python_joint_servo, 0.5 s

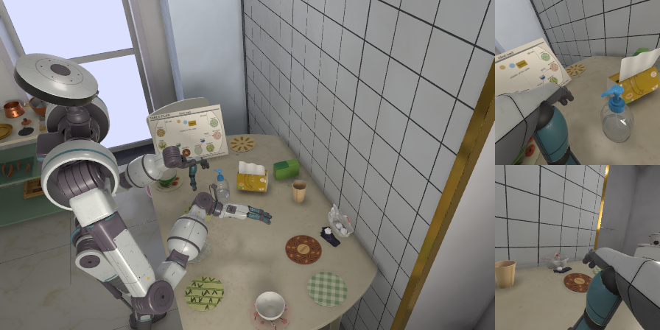R joints 22 32 -47 116 -32 -82 107, 620 -150 127, 59 7 -81, 60 -71 37, 119, tips 21 -37 137, 30 153 137, 6 153 138. L joints 0 13 -14 132 -20 -95 73, 473 217 120, 20 -17 -97, -56 -83 3, 119, tips 21 31 141, 30 -147 142, 6 -147 143. Torso joints 555. Base. Camera 228 -1295 1441, 24 73 -64, 94 -35 -4
right.servo_j([0.388, 0.551, -0.815, 2.029, -0.566, -1.438, 1.859])
right.gripper.move(0.119)
right.move_thumb(0.021, -0.037, 0.137)
right.move_index(0.030, 0.153, 0.137)
right.move_middle(0.006, 0.153, 0.138)
left.servo_j([0.001, 0.227, -0.236, 2.309, -0.346, -1.667, 1.276])
left.gripper.move(0.119)
left.move_thumb(0.021, 0.031, 0.141)
left.move_index(0.030, -0.147, 0.142)
left.move_middle(0.006, -0.147, 0.143)
torso.move(0.555)
base.move(0.000, 0.000, 0.000)

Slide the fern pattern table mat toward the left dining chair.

right.servo_j([0.566, 0.487, -0.656, 1.737, -0.221, -1.576, 1.686])
right.move_thumb(0.022, -0.037, 0.137)
right.move_middle(0.006, 0.154, 0.138)
left.servo_j([-0.039, 0.199, -0.426, 2.292, -0.516, -1.763, 1.245])
left.move_index(0.030, -0.147, 0.143)
